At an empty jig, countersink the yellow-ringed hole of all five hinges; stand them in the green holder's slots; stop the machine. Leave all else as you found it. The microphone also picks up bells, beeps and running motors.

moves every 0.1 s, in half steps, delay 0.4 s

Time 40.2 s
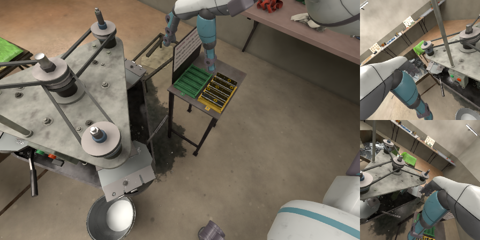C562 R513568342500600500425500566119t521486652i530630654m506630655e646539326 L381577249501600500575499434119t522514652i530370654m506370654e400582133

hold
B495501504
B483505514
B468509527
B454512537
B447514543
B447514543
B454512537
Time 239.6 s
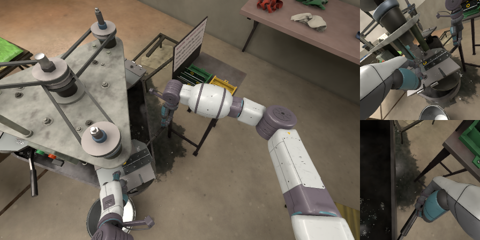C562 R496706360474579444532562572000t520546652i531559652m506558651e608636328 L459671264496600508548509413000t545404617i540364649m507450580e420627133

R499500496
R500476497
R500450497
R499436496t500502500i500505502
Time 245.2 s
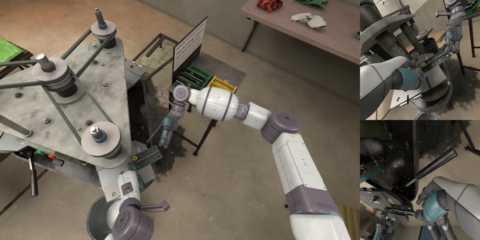C562 R496683322470500405500600500016t521539653i530576655m506576655e616641326 L468680275494599511548512413000t545404617i540363650m507450580e424635146

hold
hold
hold
hold
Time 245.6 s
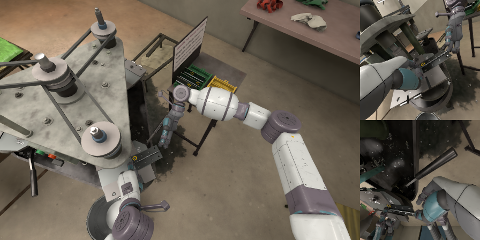C562 R496683322470501405500600500016t521539653i530576655m506576655e616641326 L468680275494599511548512413000t545404617i540362649m507450580e424635146

hold
hold
hold
hold
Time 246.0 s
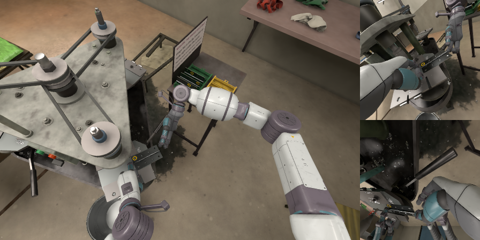C562 R496683322470501405500600501016t521539653i530576655m506576655e616641326 L468680275494599511548512413000t545404617i540364649m507450580e424635146

hold
hold
hold
R487500490497500500500 L497500497
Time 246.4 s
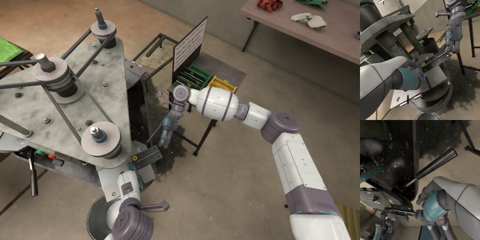C562 R496683322470501405500600501016t521539653i530576655m506576655e616641326 L468680275494599511548512413000t545404617i540364649m507450580e424635146

R473502481496500501500 L494496494
R465502476496498501500 L500486486497500497500
R466502477496500501500 L507472479493498496500
R469502477496500501500 L514462472489494494500e494466506
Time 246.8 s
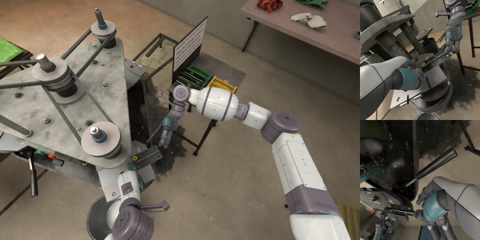C562 R495683321470500405500600500016t521539653i530576655m506576655e616642326 L468680275494599511548512413000t545404617i540364649m507450580e424635146

R475502483496500501500 L516458470485488490500e497460517
R483500489 L516458473482482487500
L513464476482478487500
L510468482483478489500
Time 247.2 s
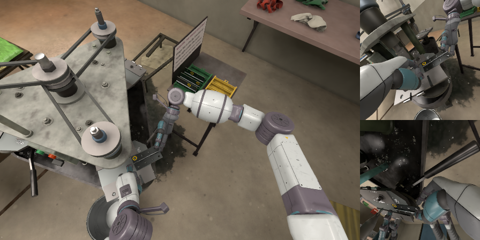C562 R488684316471497404499600497016t521539653i530576655m506576655e611646325 L469676271497600507550507414000t545404617i540364649m507450580e423632145

L507476484485482490500
L506482489487486493500
L504488493492492497500
Ri499500500 L503492497496496499500
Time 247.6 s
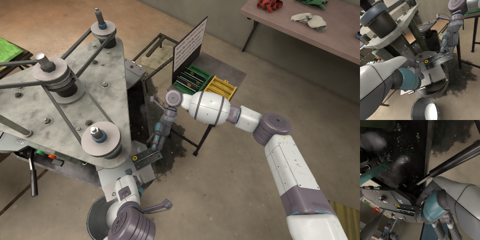C562 R487684315470496405499600496016t521539653i530576655m506576655e610646325 L473668265505600496561493421000t545404617i540364649m507450580e423626149

hold
hold
hold
hold
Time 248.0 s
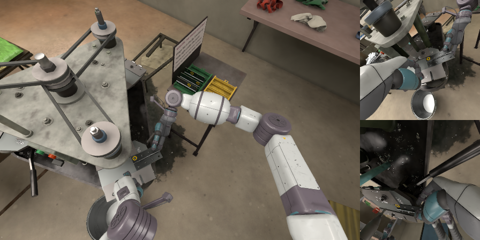C562 R486684315470496405499600496016t521539653i530576655m506576655e610646325 L474665263509599490566487426000t545404617i540364649m507450580e423624152

hold
hold
Ri501500500
hold
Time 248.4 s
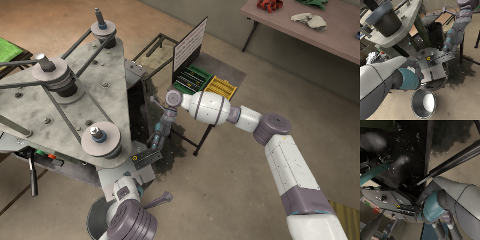C562 R486684315470496405499600496016t521539653i529576655m506576655e610646325 L474665263509599490566486426000t545404617i540364649m507450580e423624152

Ri501500499
hold
hold
Ri500501500
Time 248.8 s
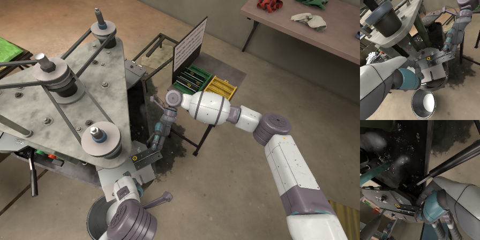C562 R486684315470496405499600496016t521539653i530576655m506576655e610646325 L474665263509599490566486426000t545404617i540364649m507450580e423624152

Rt500502500i500502501m500499500
Rt500505500i500498501m500495500
Rt500505500
Rt500505500i499495500m500494500
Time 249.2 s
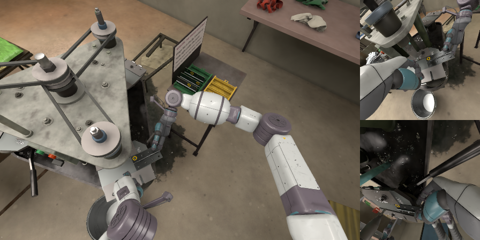C562 R486684315470496405499600496016t521539653i530576654m506576655e610646325 L474665263509599490566486426000t545404617i540364649m507450580e423624152

Rt500505500i499494500m500494500
Rt500503500i500494500m500494500
Rt500499500i500494500m500495500
Ri500494500
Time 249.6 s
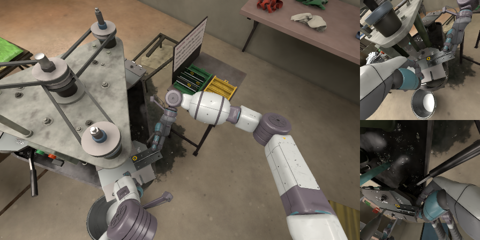C562 R486684315470496405499600496008t521544653i530574655m506571655e610646325 L474665263509599490566486426000t545404617i540364649m507450580e423624152

Rt501508497i500496498m500498498
Rt501517495i500493496m500497497
Rt502523492i500490494m500495496
Rt502520493i499491496m501494497
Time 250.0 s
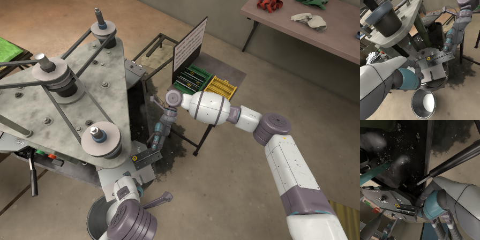C562 R486684315470496405499600496002t521544654i530567655m506565655e610646325 L474665263509599490566486426000t545404617i540364649m507450580e423624152

Rm501493497
hold
Rt502518494
hold
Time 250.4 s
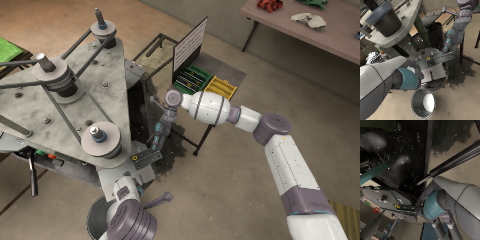C562 R486683315470496405499600496000t521548653i530565653m506566654e610646325 L474665263509599490566486426000t545404617i540364649m507450580e423624152

hold
R507488504
R517470509503500500500
R535452513511504500500t502516494i500491496
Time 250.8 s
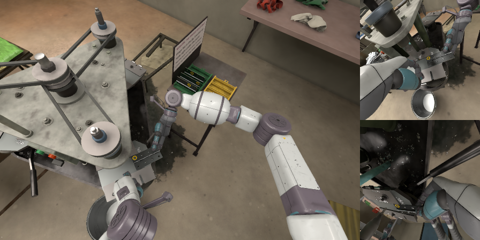C562 R486683315470496405499600496000t521548653i529565653m506566654e610646325 L474665263509599490566486426000t545404617i540364649m507450580e423624152

R552442513523510500500t501511496i500493497m500495497
R566438516530516499500t501512496m500495498
R569438516535518499500t501515495i500491497m500495498
R565442523535520499500t501517494i500489496
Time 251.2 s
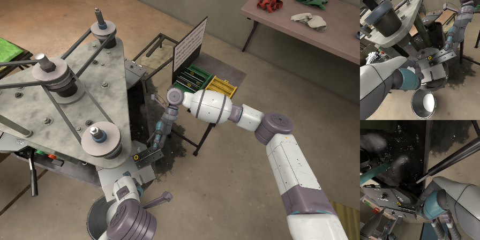C562 R489679316469499405499600499000t522549653i529567654m506565654e614643326 L474665264509599490566486426000t545404617i540364649m507450580e423624152

R561444530535520499500t501518493m501495497
R555448539534518497500
R549450547535518499500
R545452557535518499500
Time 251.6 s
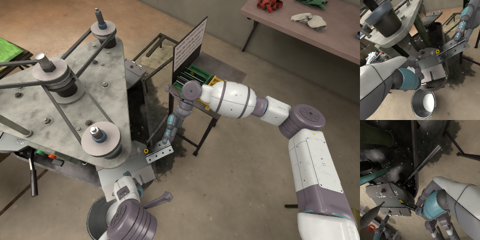C562 R502667320458521412501597522000t522548653i529567654m506565654e634624324 L474665263509599490566486426000t545404617i540364649m507450580e423624152

R541454564535520499500
R533456571535520499500
R531458577535518499500
R528460579535518499500e527472482
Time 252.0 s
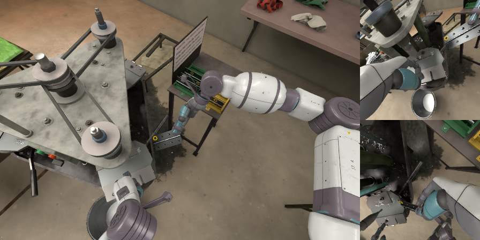C562 R512658330448542426506589546000t522548653i529567654m507565653e648606320 L474665263509599490566486426000t545404617i540364649m507450580e423624152

R526460581535520499500e523474483
R528460579535520499500e523476483
R528462579535520499500e518472485
R529462581537520500500e514474486
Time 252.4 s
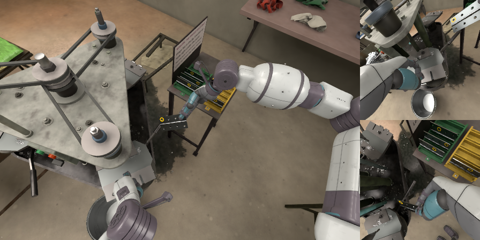C562 R518650347440559446514575565000t522549653i529567654m507565653e655597315 L474665263509599490566486426000t545404617i540364649m507450580e423624152

R531466582537520497500
R535472584537520497500
R539476588537520500500
R547484591537520500500
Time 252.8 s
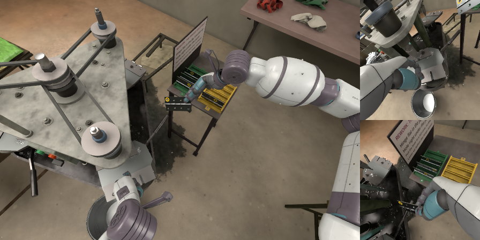C562 R524642364435569470524557579000t522549653i529567654m507565653e659592312 L474665263509599490566486426000t545404617i540364649m507450580e423624152

R556492594535520499500
R560502595534520500500
R562504597534520500500
R560506595533518499500e510498493
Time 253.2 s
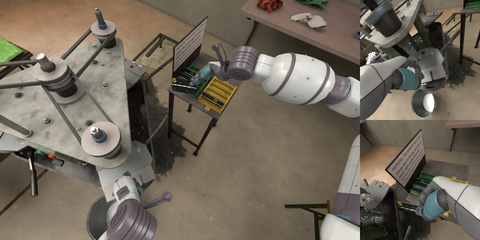C562 R532637383433574497535535587000t522549653i529567654m507565653e662587309 L474665263509599490566486426000t545404617i540364649m507450580e423624152

R562508594533518499500
R555522584528516500500
R548538571523514500500
R531546548514510500500
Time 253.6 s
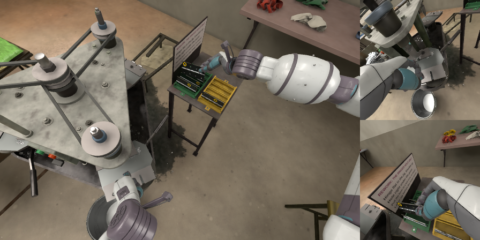C562 R544637403435573522546514588000t522549653i529567654m507565653e664583307 L474665263509599490566486426000t545404617i540364649m507450580e423624152

R517546528
R506532511
R503516503
hold
